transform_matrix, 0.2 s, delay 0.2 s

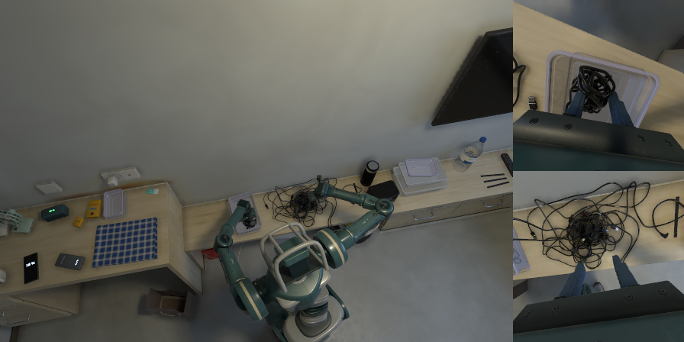R 361 -386 233, 22 -8 -97, -29 -96 1, 51. L 516 -7 59, -8 1 -100, 25 97 -1, 39. Base. Camera -240 236 1998, 46 -21 -86, -52 -85 -7
right matrix: 0.930 -0.294 0.223 0.361 -0.284 -0.956 -0.076 -0.386 0.235 0.007 -0.972 0.233; gripper: 0.051
left matrix: -0.965 0.252 -0.078 0.516 0.251 0.968 0.012 -0.007 0.078 -0.008 -0.997 0.059; gripper: 0.039
base: 0.000 0.000 0.000

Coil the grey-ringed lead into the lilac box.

left matrix: -0.966 0.252 -0.053 0.537 0.252 0.968 0.005 -0.013 0.052 -0.009 -0.999 0.056; gripper: 0.038
